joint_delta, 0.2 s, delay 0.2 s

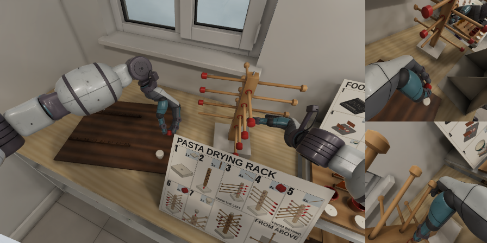R joints 71 57 -71 116 21 -44 156, 741 -138 166, 45 81 -38, 67 -59 -46, 119, tips 22 -13 152, 30 130 154, 6 130 155. L joints 69 52 -52 99 93 -82 16, 604 204 144, -66 -20 -73, -69 56 47, 12, tips 21 -41 153, 34 -74 155, 9 -73 154. Torso joints 484. Base. Head 17 48. Camera 190 22 686, 64 19 -74, 29 -96 0

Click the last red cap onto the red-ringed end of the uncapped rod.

R501501501501501500500500t500500500i500500500m500500500 L481505523461566555687488t503490497i498508497m500501500 T499 B500500500
